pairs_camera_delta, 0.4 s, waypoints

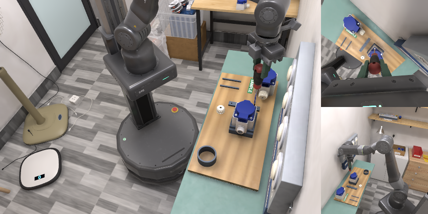R 323 -117 891, 14 63 77, 38 68 -63, 31. Base. Camera 1750, -15 -63 -77

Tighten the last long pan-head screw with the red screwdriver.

position x=-1 y=+1 z=+0 rotation rx=-7.1 ry=-31.3 rz=-38.0 grip=-31 | base forward=+0 left=+0 turn_left=+0.0
